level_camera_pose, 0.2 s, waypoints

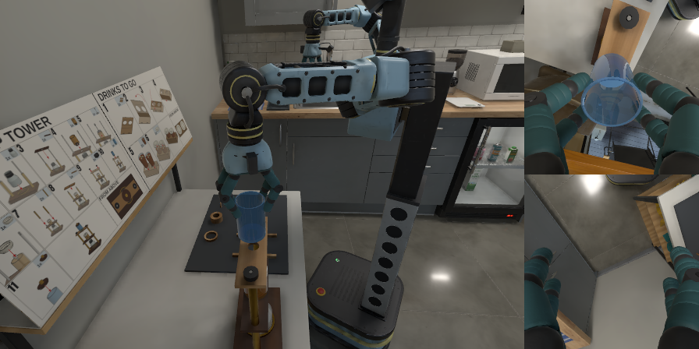R 209 240 1274, 0 100 0, -55 0 -84, 112, tips 19 -66 131, 19 66 131, -19 66 131, -19 -66 131. L -35 312 428, 0 100 1, 96 0 28, 41, tips 19 29 130, 19 -28 131, -19 -29 131, -19 29 131. Base. Camera 719, -2 50 86, 100 3 0
R552560569500600500445500416112t500500500i500500500m500500500r500500500 L491578357500600501596500528041t500500500i500500500m500500500r500500500 B500500500

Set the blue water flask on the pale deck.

L492578357500600501596499529026t500493499i500512497m500512497r500487497
